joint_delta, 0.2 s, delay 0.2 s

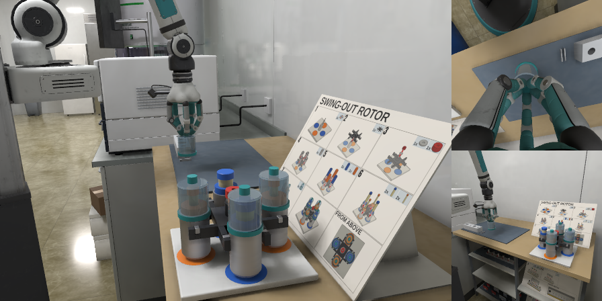R joints 14 25 135 1 20 -11, 411 -83 142, 1 0 -100, 100 -7 1, 12, tips 0 -14 146, 12 -4 146, 8 11 147, -9 12 146, -15 -5 147. Torso joints 839. Base. Camera -86 -1059 376, 53 80 -27, 83 -56 -3

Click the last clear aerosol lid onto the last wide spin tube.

R648455494492552360489t500512493i484506489m489485488r511485489l518505489 B500500500
